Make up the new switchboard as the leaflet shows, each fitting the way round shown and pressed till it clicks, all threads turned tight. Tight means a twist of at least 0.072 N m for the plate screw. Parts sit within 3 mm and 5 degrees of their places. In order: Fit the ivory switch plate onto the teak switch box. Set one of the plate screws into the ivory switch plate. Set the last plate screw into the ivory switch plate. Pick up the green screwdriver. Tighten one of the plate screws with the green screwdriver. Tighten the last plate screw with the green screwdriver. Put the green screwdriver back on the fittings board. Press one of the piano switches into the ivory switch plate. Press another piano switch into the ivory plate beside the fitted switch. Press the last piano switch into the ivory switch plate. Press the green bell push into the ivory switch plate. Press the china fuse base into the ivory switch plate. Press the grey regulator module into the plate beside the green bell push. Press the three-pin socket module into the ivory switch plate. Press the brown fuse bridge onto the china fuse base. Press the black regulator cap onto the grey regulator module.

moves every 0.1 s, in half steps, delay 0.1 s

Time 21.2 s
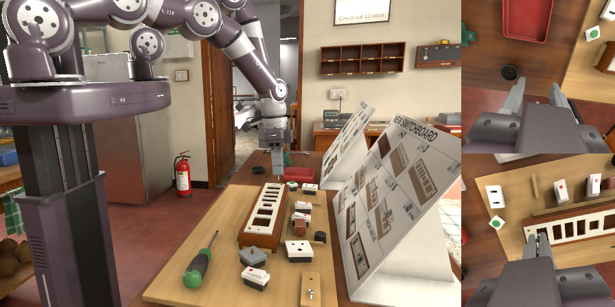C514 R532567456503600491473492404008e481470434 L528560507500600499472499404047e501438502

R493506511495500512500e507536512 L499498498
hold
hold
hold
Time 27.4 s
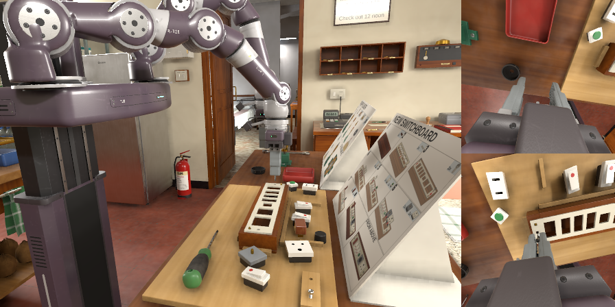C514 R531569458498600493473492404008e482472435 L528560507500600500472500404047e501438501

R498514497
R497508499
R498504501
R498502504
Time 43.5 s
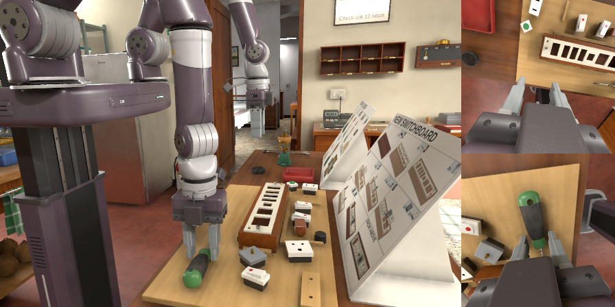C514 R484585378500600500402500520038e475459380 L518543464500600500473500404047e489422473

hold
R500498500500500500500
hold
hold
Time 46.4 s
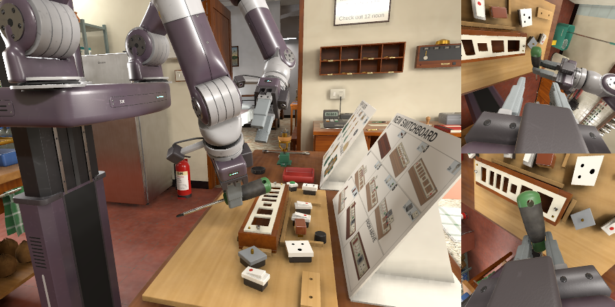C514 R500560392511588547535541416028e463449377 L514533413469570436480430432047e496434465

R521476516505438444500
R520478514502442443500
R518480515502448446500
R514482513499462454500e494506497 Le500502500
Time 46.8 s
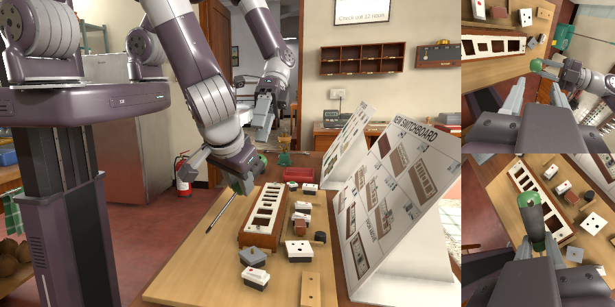C514 R505554396524578558584514447028e457452377 L514533414469570436480430432047e496434465

R508488507499476466500e500500496
R502494503499488482500e500502496
R499496503
hold
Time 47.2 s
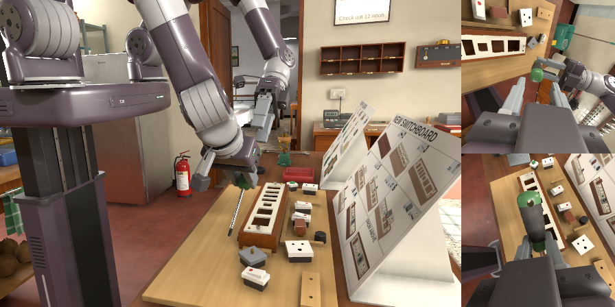C514 R507553397529574560590500457028e456452376 L514533413469570436480430432047e496434465

hold
L492514491
L487530477
L483538470500498500500
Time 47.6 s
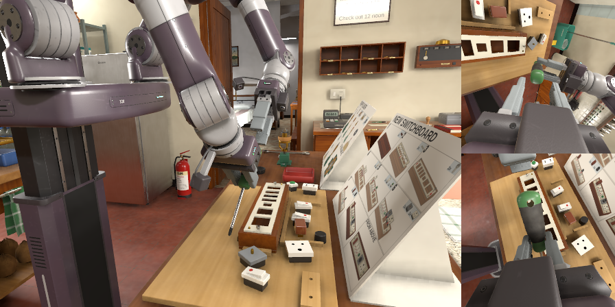C514 R507553397529575560590500457028e456451376 L512536411469570436480430432047e497436463

L481540467
L482540464
L480536465
L483532470
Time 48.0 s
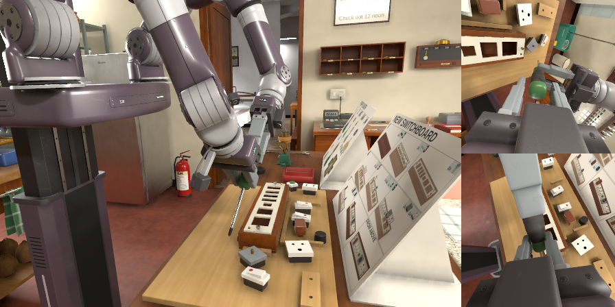C514 R507553397529575560590500457028e456451376 L509544404469571436481430431047e497441458

L487524477
L493512488
hold
hold
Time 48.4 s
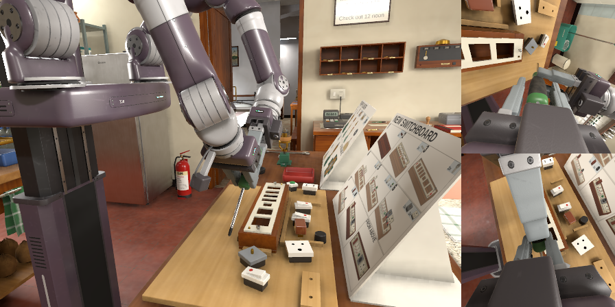C514 R507553397529574560590500457028e456451376 L507549400469571436481430431047e497446454

hold
L497498502500500500460
L498498501500500500460
L498498501500500500460
L498498501500500500490
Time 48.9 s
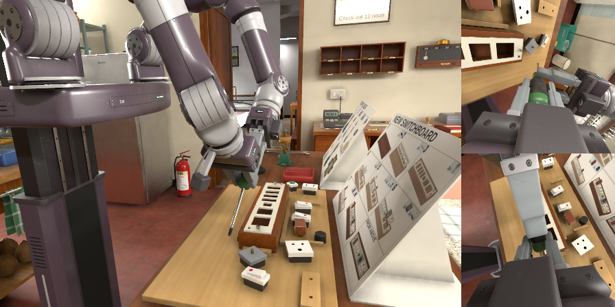C514 R507553397529574560590500456028e456451377 L507549400469571436481430431030e497446454

L499498503499502498490
L499498503499502498490
hold
hold
hold
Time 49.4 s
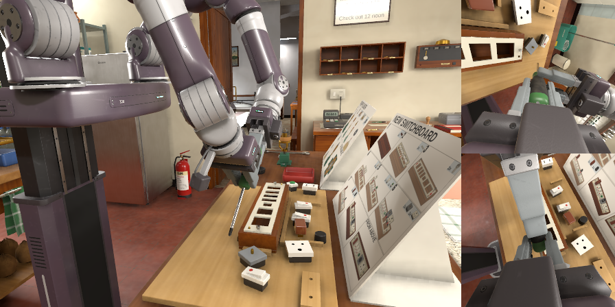C514 R507553397530575560590500456028e456451377 L507549400469571436481430431030e497446454

hold
R497498502500498500523
hold
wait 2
R494490494
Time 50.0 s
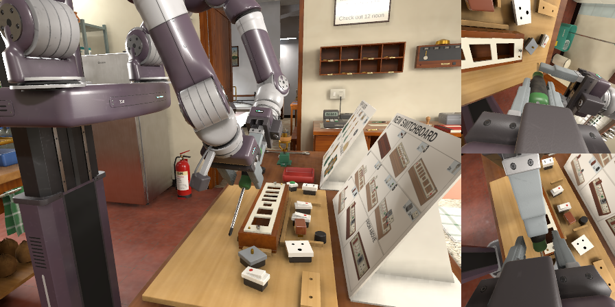C514 R507553397529575560590500457051e456451377 L507549400469571436480430432030e497446454

R489476481
R475466464499506503500
R459466445498518504500
R446486437495530503500e458466478 L497492499506490506500e498502501
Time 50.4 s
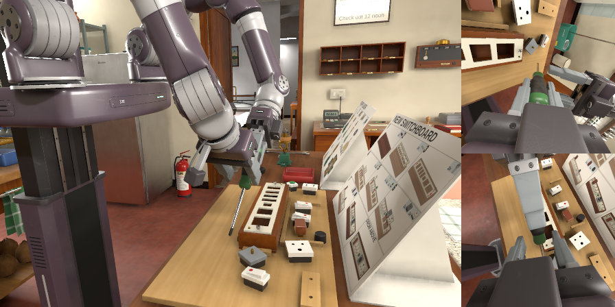C514 R504549392530575559589500455051e453448375 L507549400469571436481430432030e497446454

R440518440493542504500 L499482498518476515500
R446534453494544506500e475496480 L502470495534458524500e489482497
R459528468496534505500 L504460491548436535500
R474516483497518502500 L506456490554422538500
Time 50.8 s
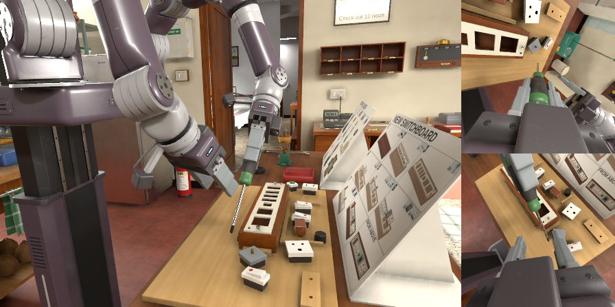C514 R492551379544578545571501430051e444443370 L508545399473578443508443418030e491439452

L505460488554418534500
R498502501498502501500 L504466486548418528500
Re510496494 L504474486545414523500e482480485
R498498501 L502482487543410519500
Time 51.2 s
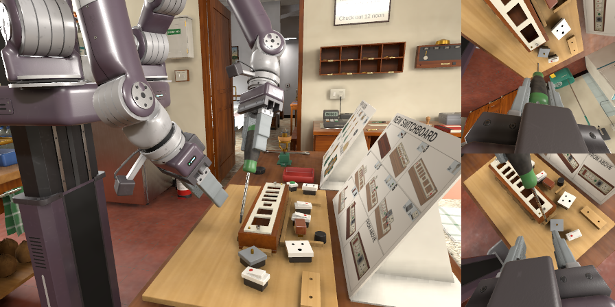C514 R490553377546579542567500426051e444443369 L509537396482591463567484428030e485430446

R497498502 L502492483542408513500
L501498481542406509500
L502502483538404502500
L503506485533408497500
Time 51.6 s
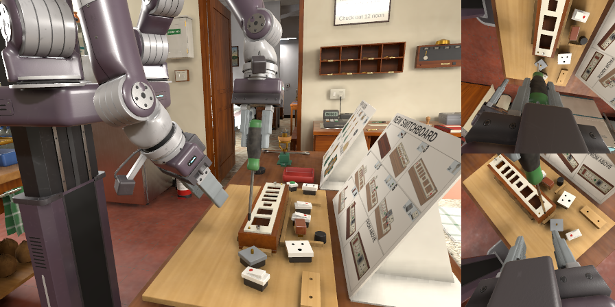C514 R490553377546579541567500426051e444443369 L510536392492599485599506486030e480431438

L501506490525428495500
L500504496515452494500
L499502498507476496500
L498498501502492499500
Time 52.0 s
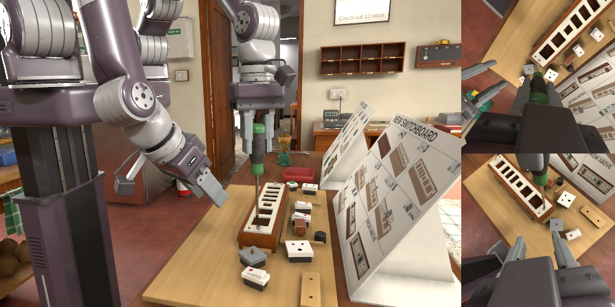C514 R490553377546579541567500426051e444443369 L510537389500600500595500533030e478435433

L498498504
hold
hold
hold
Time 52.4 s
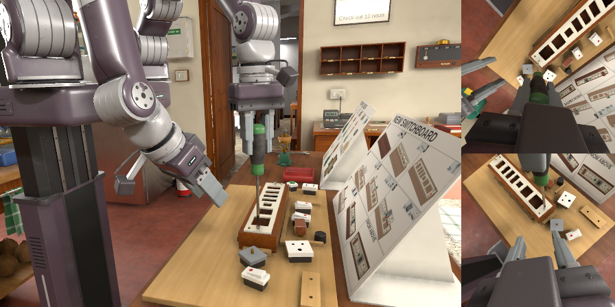C514 R490553377546579542567500426051e444443369 L510537389500600500594500534030e478435433

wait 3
L498504505502490499500
L499510507502480499500
L498512505502486499500
L499510503
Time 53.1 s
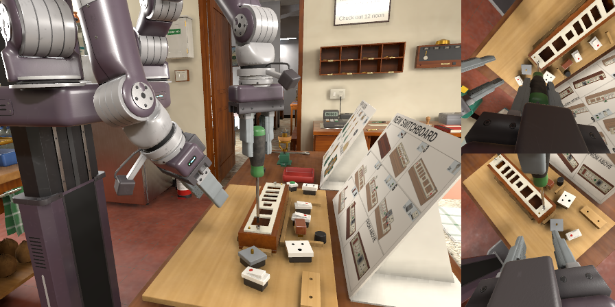C514 R490553377546579541567500426051e444443369 L510539390500600501591499541030e479435432

L498510501
L497510502500506500500
L499506503500546500500
L499506503500588500500
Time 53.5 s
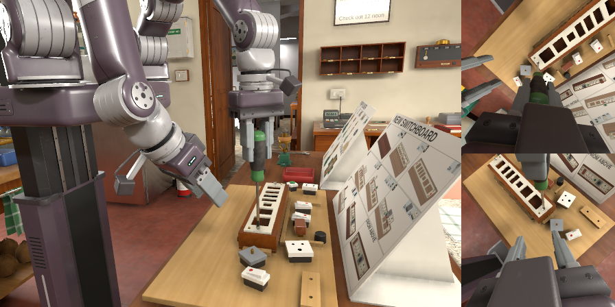C514 R490553377546579541567500426051e444443369 L510541390500600502591499541030e479437431

L499506503500606500500
L499506503500612500500
L499506503500612500500
L497506502500612500500
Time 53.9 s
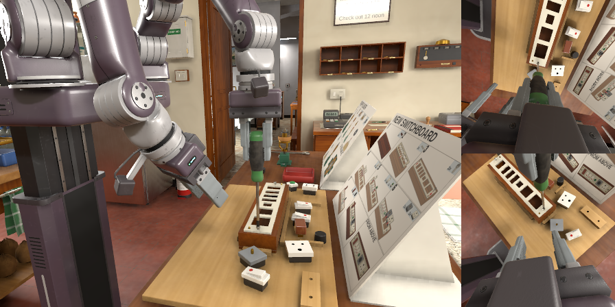C514 R490553377546579542567500426051e444443369 L510541390501600502592500460030e479437431

L497506502497612499500
L498506504498612501500
L497506502498612501500
L497506502500612500500
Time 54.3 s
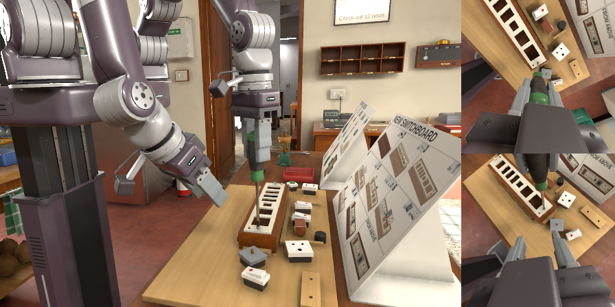C514 R490553377546579541567500426051e444443369 L510541390502600500541499409030e478437432

L497506502500612500500
L497506502499612503500
L497506502499612503500
L495506503498612501500
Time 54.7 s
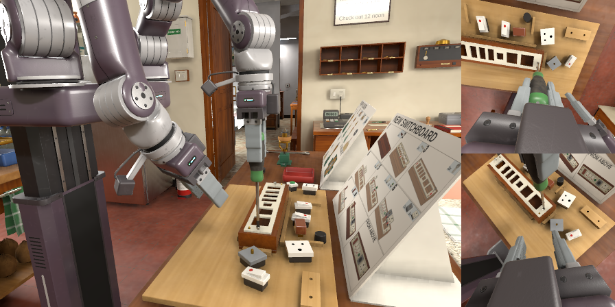C514 R490553377546579541567500426051e444443369 L510541389501600499451500413030e479436432

L495506503498612501500
L495506503501612502500
L496506505501610502500
L496506505501610502500
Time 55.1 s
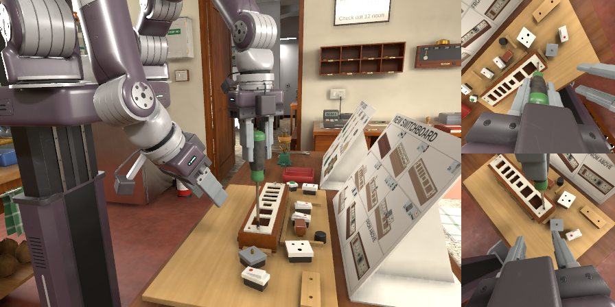C514 R490553377546579541567500426051e444443369 L510541389500600499405500468030e479437432

L496506505501612502500
L496504505500612500500
L497504506500612500500
L497504506501612502500
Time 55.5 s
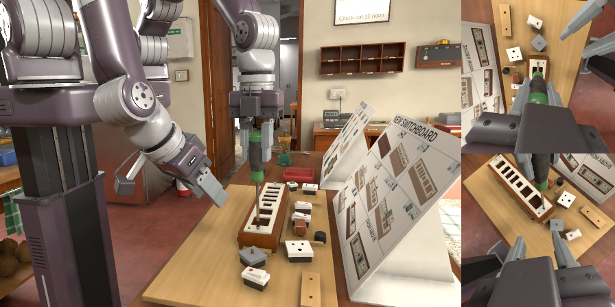C514 R490553377546579541567500426051e444443369 L510541390499600499418500557030e479437432

L498504505501612502500
L498504505501612502500
L498504505500610500500
L498504504502610499500
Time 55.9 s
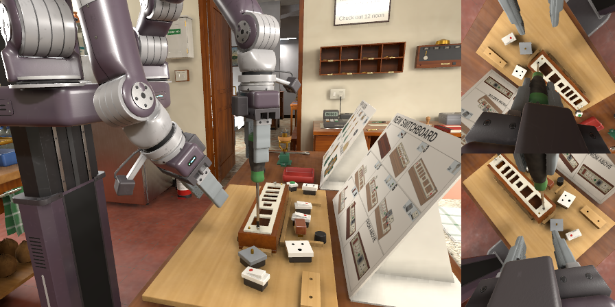C514 R490553377546579541567500426051e444443369 L510541390498600500488499599030e479438432

L498504504502612499500
L498504505500604500500
L498504505500566500500
hold
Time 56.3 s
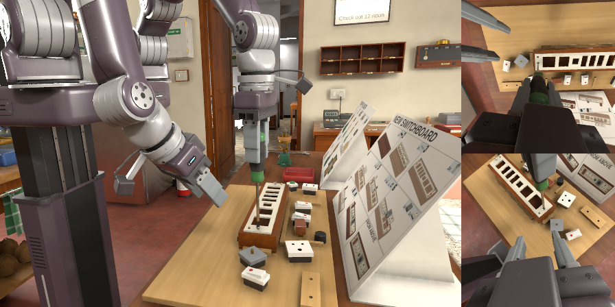C514 R490553377546579542567500426051e444443369 L510541390499600501560499580030e479438432

hold
hold
L498494504500492500500
L498486504500476500500
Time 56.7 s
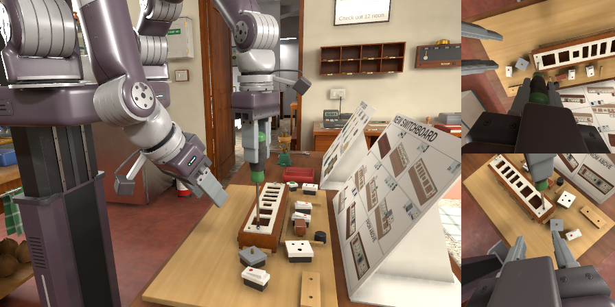C514 R490553377546579542567500426051e444443369 L510541390499600501563499577030e479438432

L498486504500440500500
L498492504500404500500
L498496504500388500500
L498496501500386500500
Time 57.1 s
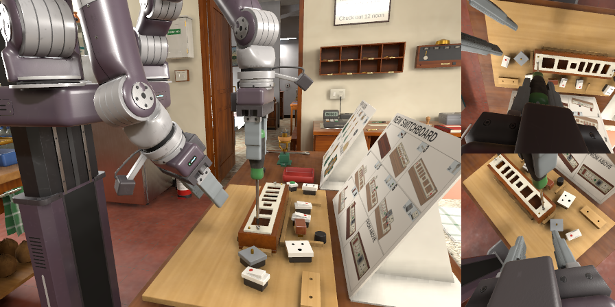C514 R490553377546579541567500426051e444443369 L510539390499600501514499599030e479436433

L498498501500386500500
L499498503500384500500
L498498504500384500500
L497498502500386500500
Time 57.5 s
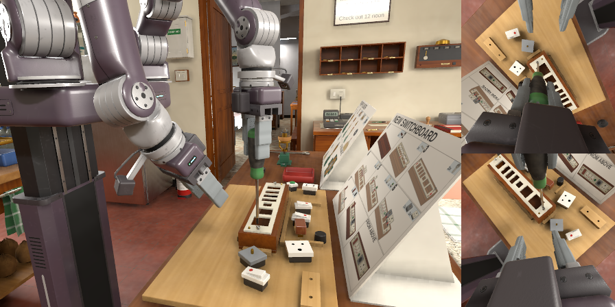C514 R490553377546579542567500426051e444443369 L510539390498600500434499575030e479436433

L497498502500386500500
L498498501500384500500
L499498503500384500500
L499498503498384501500
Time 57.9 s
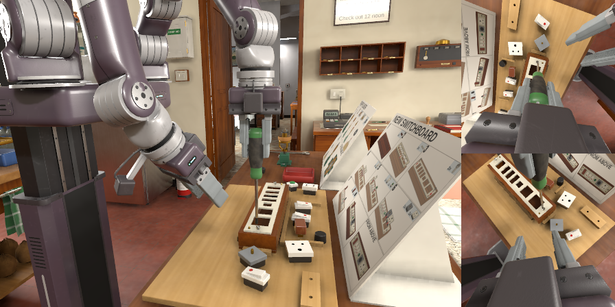C514 R490553377546579542567500426051e444443369 L510539390499600499400499497030e478436433

L498496501498384501500
L498496501500384500500
L499498503500386500500
L501498502500386500500
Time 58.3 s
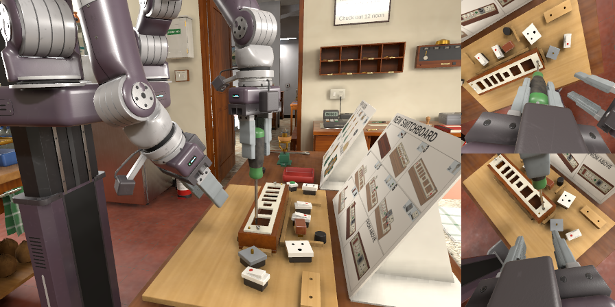C514 R490553377546579542567500426051e444443369 L510539390500600499430499429030e478436433

L501498502500384500500
L498498501499384498500
L498498504499384498500
L499496503500384500500
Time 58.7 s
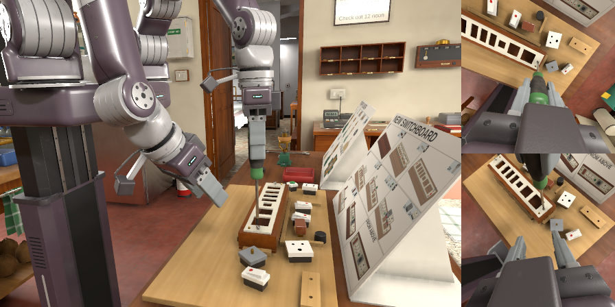C514 R490553377546579542567500426051e444443369 L510539389502600500520499402030e478436433

L499496503498384501500
L499498503500392500500
L498498504500434500500
L498498504499476498500
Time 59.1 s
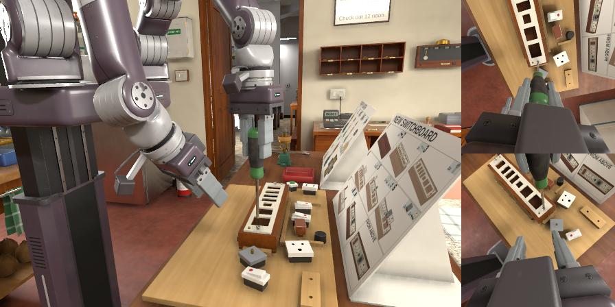C514 R490553377546579541567500426051e444443369 L510539390501600501581500442030e478436433

hold
Le505496493
hold
hold
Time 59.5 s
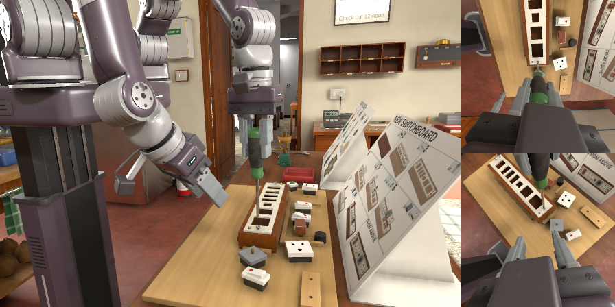C514 R490553377546579541567500426051e444443369 L510539390502600501587499451030e478436432

hold
L499502503
L498508504
L498510504
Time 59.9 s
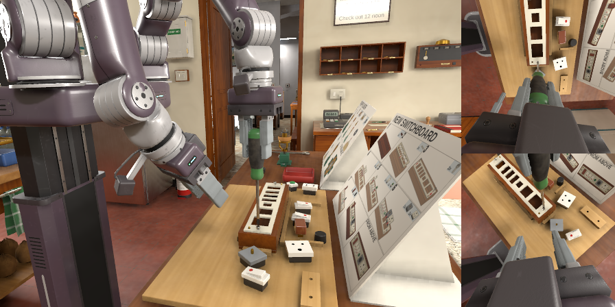C514 R490553377546579541567500426051e444443369 L510540390502600501587499450030e478436432

L498510501500508500500
L498506501500548500500
L497506502500594500500
L499504503500614500500
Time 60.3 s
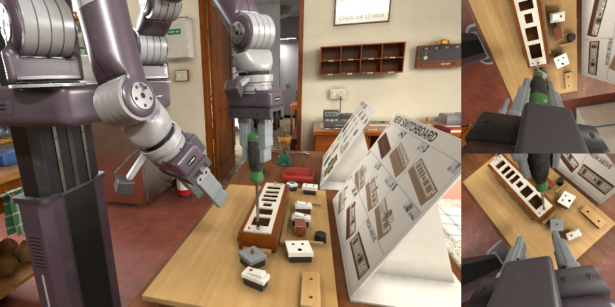C514 R490553377546579541567500426051e444443369 L510541390502600501564499423030e478437432

L499504503498618501500
L498504504498618501500
L497504502500618500500
L497504502500620500500
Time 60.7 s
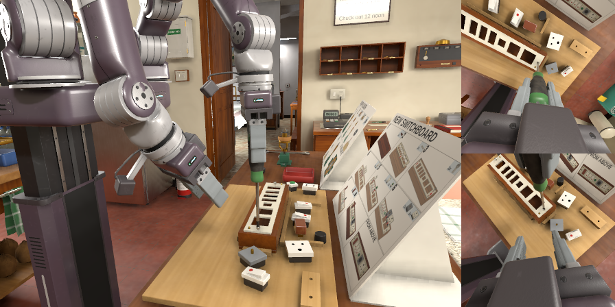C514 R490553377546579541567500426051e444443369 L510541390502600499482499402030e478437432

L497504502500620500500
L495504503500618500500
L497504502501618502500
L497504502501620502500
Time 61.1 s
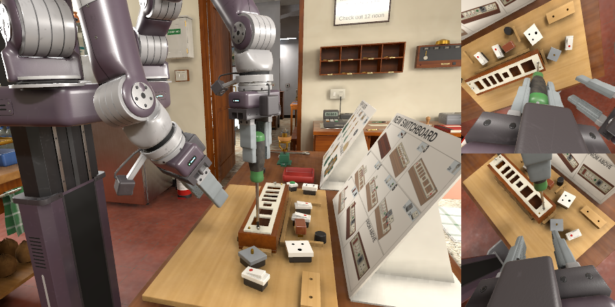C514 R490553377546579541567500426051e444443369 L510541390501600498418500443030e479436432

L496504505501620502500
L496504505501618502500
L496504505501618502500
L497504506501620502500
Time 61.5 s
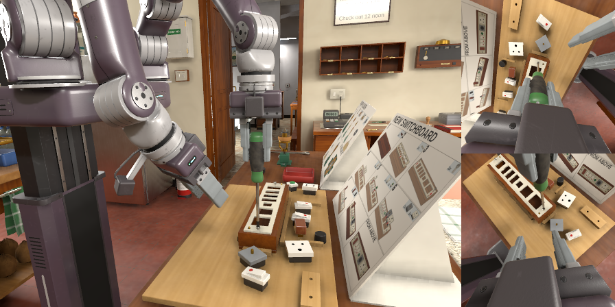C514 R490553377546579541567500426051e444443369 L510541389499600499408500538030e479437432

L497504506501620502500
L497504506501618502500
L497504506501618502500
L497504506500618500500
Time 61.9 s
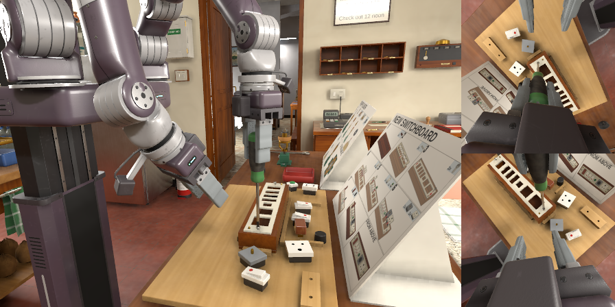C514 R490553377546579541567500426051e444443369 L510541390499600500472500596030e479438432

L498504505502620499500
L498504504502620499500
L499502503502610499500
L500494504
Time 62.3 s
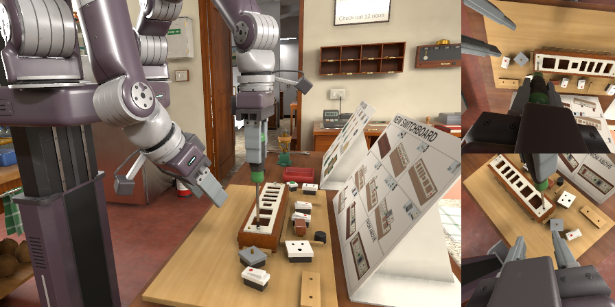C514 R490553377546579541567500426051e444443369 L510541390500600501555499584030e479438432

L498486505500502500500
L498484504500446500500
L497490502500406500500
L497496502500388500500
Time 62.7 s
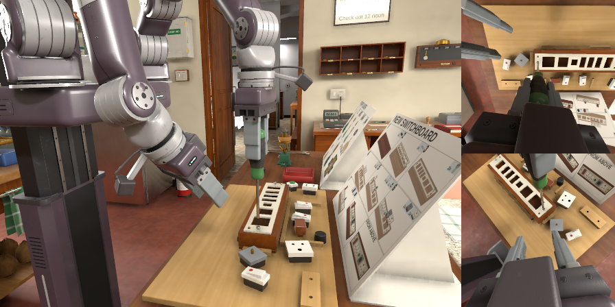C514 R490553377546579541567500426051e444443369 L510539390499600501525499597030e478436433

L498498504501384502500
L499498503501386502500
L498498501500386500500
L498498501500384500500
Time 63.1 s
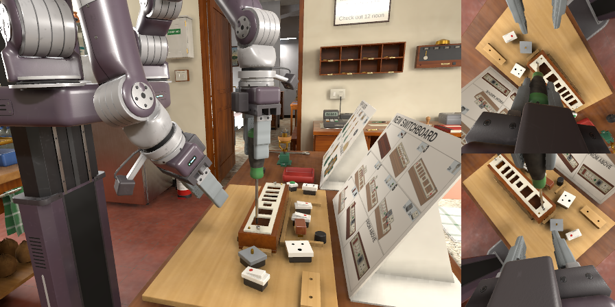C514 R490553377546579542567500426051e444443369 L510539390498600500442499582030e479436433

L497498502500384500500
L498498504500384500500
L499498503500386500500
L499498503500386500500
